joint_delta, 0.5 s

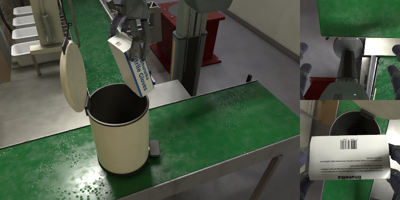R joints -14 111 20 72 -85 90 -24, 585 -665 1421, 13 -25 -96, -97 -23 -7, 114, tips 22 -68 176, 22 66 176, -22 66 176, -22 -67 176. L joints 145 25 -111 89 -41 97 -32, 453 -23 1555, 0 0 -100, 0 -100 0, 151, tips 22 88 176, 22 -88 176, -22 -88 176, -22 88 176. Torso joints 867. Camera 1318 -864 1864, -69 27 -67, 36 93 0

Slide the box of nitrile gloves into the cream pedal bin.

R484500491466419425376485t500513501i500478501m500480501r500521501 L501503500502500500500500
